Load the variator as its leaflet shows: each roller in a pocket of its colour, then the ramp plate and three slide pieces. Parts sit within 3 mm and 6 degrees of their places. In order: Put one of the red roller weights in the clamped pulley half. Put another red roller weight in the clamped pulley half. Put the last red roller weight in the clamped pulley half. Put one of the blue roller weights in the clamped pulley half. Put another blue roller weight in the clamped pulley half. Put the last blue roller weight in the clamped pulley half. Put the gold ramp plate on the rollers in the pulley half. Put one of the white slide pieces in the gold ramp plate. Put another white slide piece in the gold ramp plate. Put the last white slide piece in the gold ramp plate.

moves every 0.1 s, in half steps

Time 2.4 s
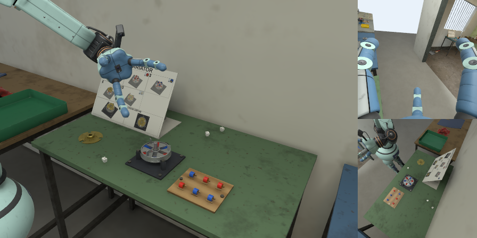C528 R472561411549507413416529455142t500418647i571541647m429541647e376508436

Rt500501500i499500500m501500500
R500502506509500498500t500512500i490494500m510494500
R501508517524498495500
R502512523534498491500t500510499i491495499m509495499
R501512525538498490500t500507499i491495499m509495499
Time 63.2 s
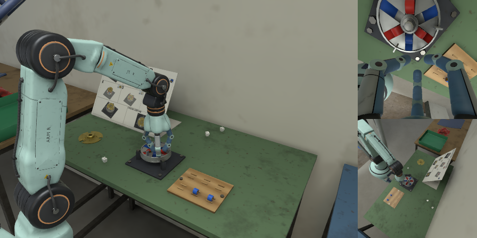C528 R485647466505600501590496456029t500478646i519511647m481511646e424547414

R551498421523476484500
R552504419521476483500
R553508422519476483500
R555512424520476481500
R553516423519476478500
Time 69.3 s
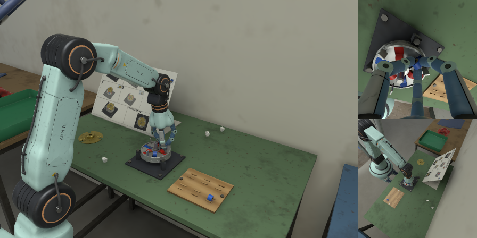C528 R488654489510599503584493447013t500486647i511507646m486509647e433551426

hold
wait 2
Rt500503499i500499500m503497498
Rt500500499i499500500m501500500
Rt500498500i502501500m498501500
Rt500496500i504502500m496502500
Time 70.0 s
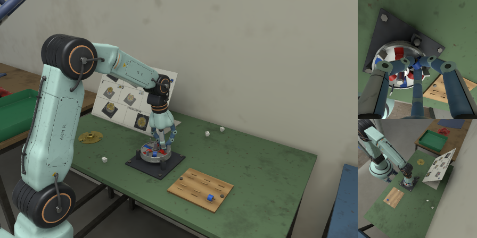C528 R488654489511599503584493447015t500485647i512507646m485510648e433551426

Rt500494500i506503500m495502499
Rm497501499
Rm499500500
Rm501499500
hold
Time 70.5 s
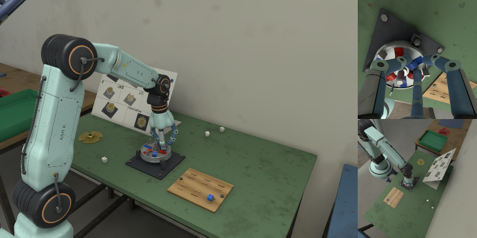C528 R488654489511599503584493447025t500479647i517510646m481511647e433551426

hold
hold
R501482498502500499500t500498500i502501501m498501500
R502464494507498496500
R506464479516494488500i502501500
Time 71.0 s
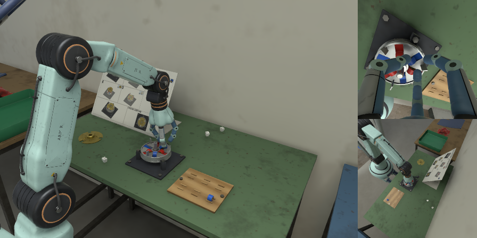C528 R488650488513599507585493447028t500478647i519511647m481511647e431550423

R513474462524490480500
R519484449527488477500
R523490442524488474500
R528494429519488470500
R534496416511486470500
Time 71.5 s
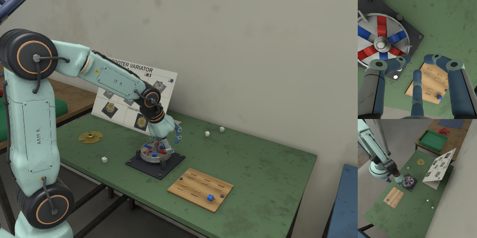C528 R495646472533589531588483455029t500477647i520511646m480511647e417545408

R541500408497486472500
R546504405486486477500
R549508401478486481500
R551512400477486487500
R552516403479484494500
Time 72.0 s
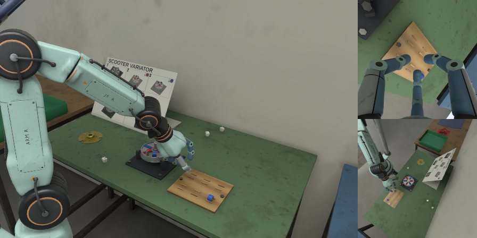C528 R508647446544586525588463471029t500477647i520511646m480511647e411545408

R556520404484482500500
R557528410496480507500
R556532420509478513500
R548530439519478514500
R539526459522480510500
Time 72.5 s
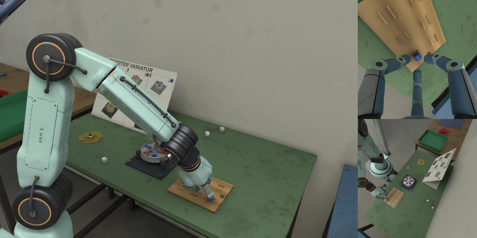C528 R522655426530587539595473487029t500477647i520511646m480511647e431547413

R523516477515488504500
hold
hold
hold
R504512507
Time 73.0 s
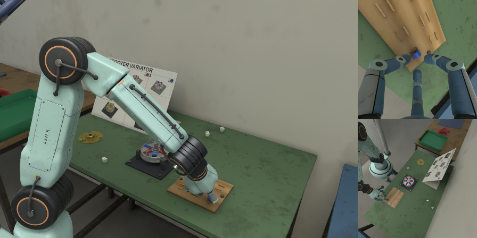C528 R524656424528586543596474489029t500477647i520511646m480511647e438549411

R506524514
R508528515
R508526515
R507524512
R506520510
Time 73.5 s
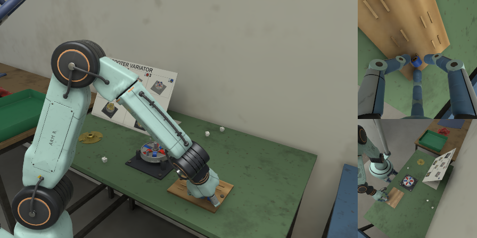C528 R526663428528586543596474489029t500477647i520511646m480511647e444551412

R505512505
R503508503
hold
hold
Rt500506500i495497500m506497500
Rt500512500i490494500m511494500
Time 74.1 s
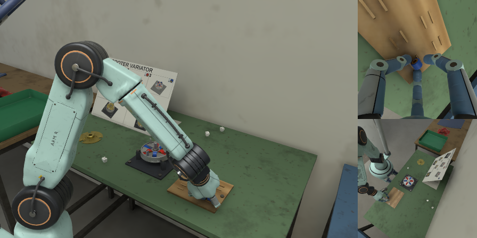C528 R526665429528586543596474489023t500481647i518510647m483510647e446551412

Ri490494500
Rt500504498i495497498m506496497
hold
Ri499500498
Rm503496497
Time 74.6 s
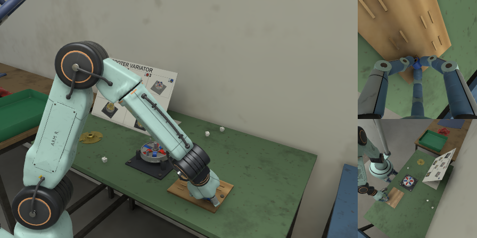C528 R526665429528586543596474489014t500485646i512507646m487509647e446551412

Rm503496498
hold
R499498502
R499484504498496499500
R494468507496492499500
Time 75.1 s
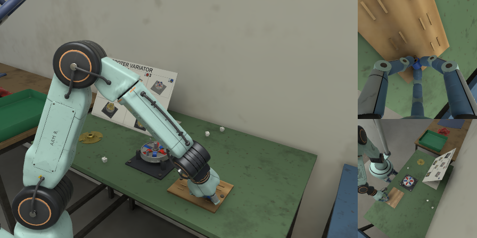C528 R526662429528586543596474491014t500485646i512507646m486509647e445551412

R482460520490484497500
R470458533485474496500
R463460544483468495500
R463464544483468495500
R460466545483468495500
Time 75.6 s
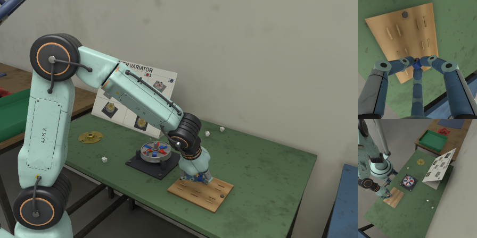C528 R517652439522591537593470520014t500485646i512507646m486508647e432548414

R460468547484468498500
R457472548486468498500i501500500m503495498
R457474548486468498500
R457474548486466498500
R459476549488466499500i498499499m503496498
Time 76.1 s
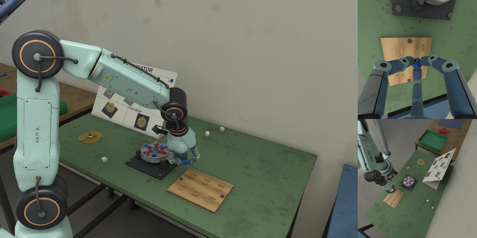C528 R506644452514595529581472551015t500484646i513507646m486508647e422546413

R457480550487466501500
R457480548487466501500
R457482550487466501500
R457486550489466501500
R457488550491466502500
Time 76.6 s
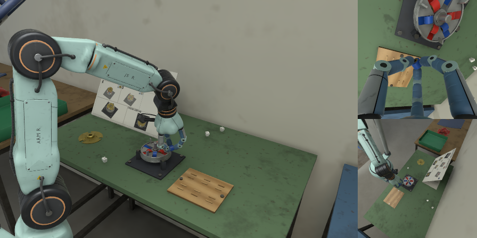C528 R493640465507598521560480577014t500484646i512507645m486508647e419546411

R455490550491466504500
R454494552491466504500
R456498552491466504500
R454502552493464504500
R454508552493464504500
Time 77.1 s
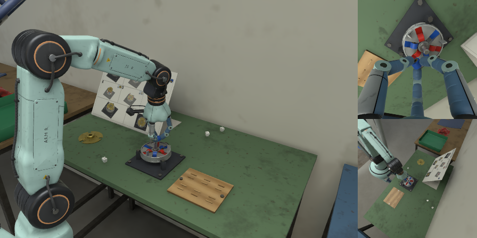C528 R481639478499599513532488594014t500484646i512507645m486508647e423546413

R457516550493466504500
R460524547494466507500
R466528540496468507500
R475530530496474505500
R487520517499486504500
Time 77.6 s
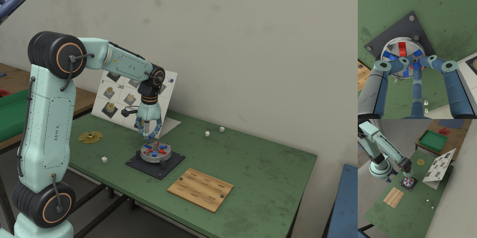C528 R471646489492599506505495600014t500484646i512507645m486508647e428549420

hold
R498500499
R498500499500500500500
R500500500
hold
